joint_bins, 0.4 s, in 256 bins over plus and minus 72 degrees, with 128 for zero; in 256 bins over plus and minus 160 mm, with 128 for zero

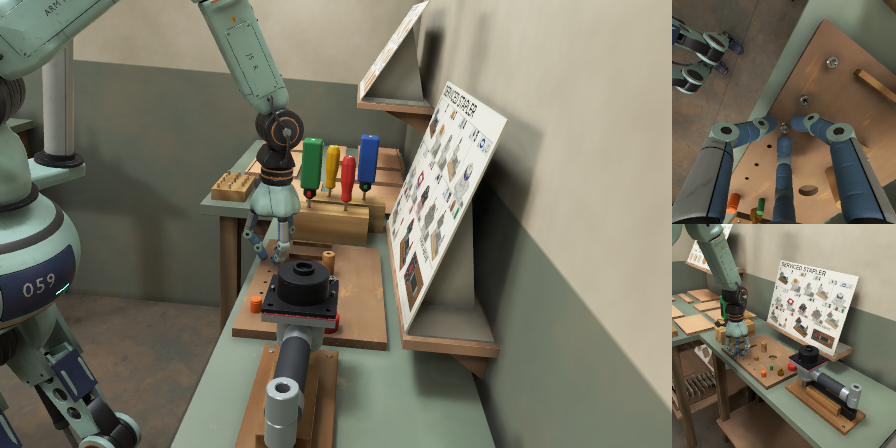R joints -34 36 111 -9 28 25, 363 261 33, -1 0 -100, 96 29 -1, 20, tips 0 -18 146, 16 9 146, -15 9 146. Torso joints 279. Base. Camera 747 -571 466, -28 89 -37, 94 33 8

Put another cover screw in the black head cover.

128 128 128 128 128 128 25 128 131 128 124 126 128 131 127 128 128 128 128 128
